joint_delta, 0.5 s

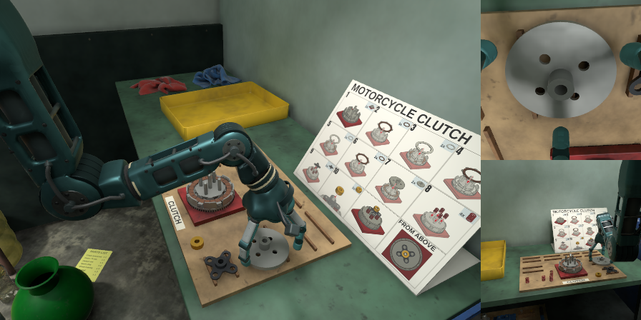R joints 48 1 107 -14 -71 -159, 311 -289 50, 0 0 -100, -37 93 0, 114, tips 0 -68 153, 55 32 153, -56 32 153. Torso joints 798. Base. Camera -96 -453 546, 73 40 -56, 49 -87 1

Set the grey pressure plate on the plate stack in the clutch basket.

R499495469496535510499t500503500i501501500m499501499 B500500500
